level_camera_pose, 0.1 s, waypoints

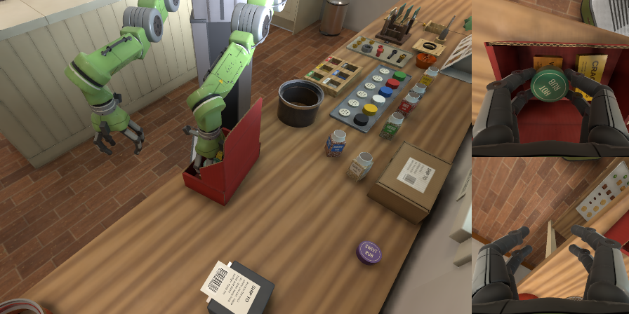R -341 598 538, 0 100 0, 100 0 2, 65, tips 18 -40 146, 18 40 146, -18 40 146, -18 -41 147. L -74 665 514, 0 100 1, 50 -1 87, 42, tips 19 28 147, 18 -30 147, -18 -30 147, -18 28 146. Base. Camera 727, 0 77 64, 100 0 0
R415650384500600500600500502065t500500500i500500500m500500500r500500500 L482666378500600501550499587042t500500500i500500500m500500500r500500500 B500500500

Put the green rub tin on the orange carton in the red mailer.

R415649385500600500600500502066t500499500m500501500 L482671378499600500549501587028t500490497i500515496m500514497r500488497 B499500500
